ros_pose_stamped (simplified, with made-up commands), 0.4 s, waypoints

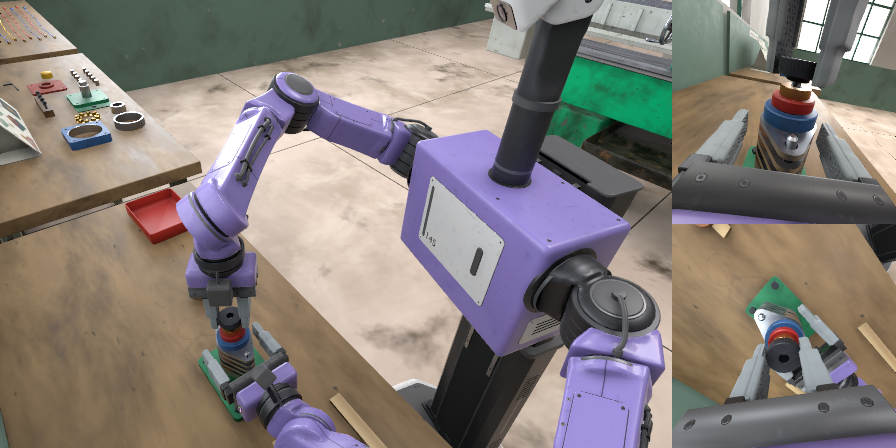R 524 -34 170, 0 -1 -100, -95 33 0, 37. L 526 -32 99, 28 -96 0, -96 -28 0, 83. Base. Camera 566 435 718, -33 -71 -62, -92 39 4
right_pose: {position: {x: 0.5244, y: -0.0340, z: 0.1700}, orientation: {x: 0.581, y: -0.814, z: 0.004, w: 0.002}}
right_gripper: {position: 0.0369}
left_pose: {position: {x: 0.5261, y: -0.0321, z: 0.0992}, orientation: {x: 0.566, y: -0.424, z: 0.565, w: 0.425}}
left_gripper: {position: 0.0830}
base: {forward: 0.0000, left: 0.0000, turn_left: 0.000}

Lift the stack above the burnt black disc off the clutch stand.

right_pose: {position: {x: 0.5239, y: -0.0328, z: 0.1719}, orientation: {x: 0.938, y: -0.348, z: 0.000, w: 0.002}}
right_gripper: {position: 0.0271}
left_pose: {position: {x: 0.5260, y: -0.0317, z: 0.0994}, orientation: {x: 0.565, y: -0.424, z: 0.565, w: 0.425}}
base: {forward: 0.0001, left: 0.0000, turn_left: 0.000}
